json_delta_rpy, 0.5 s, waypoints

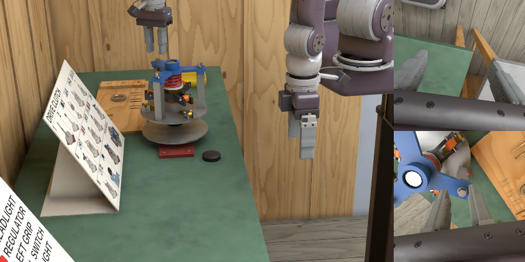R 510 -316 268, -1 1 -100, 87 -50 -1, 30. L 230 329 250, 0 0 -100, 0 100 0, 94. Base. Camera 537 1544 856, -7 -90 -42, -100 9 -3

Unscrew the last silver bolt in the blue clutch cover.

{"right": {"position": {"x": -1.0, "y": -10.6, "z": -11.4}, "rotation": {"roll": -0.4, "pitch": 0.0, "yaw": -31.8}, "grip": 0.31}, "left": {"position": {"x": -0.3, "y": -0.1, "z": -0.3}}}
